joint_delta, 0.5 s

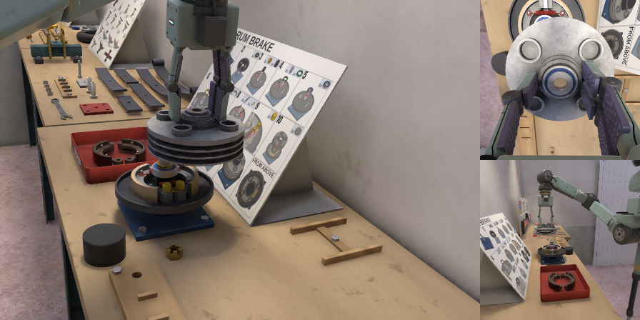R joints 56 113 -66 96 -58 106 -62, 671 -1 209, -3 8 -100, 93 37 1, 52. Torso joints 567. Base. Camera 672 -670 410, 9 92 -39, 100 -7 7

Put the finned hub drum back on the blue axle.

R504498516616530450604487 B500500500
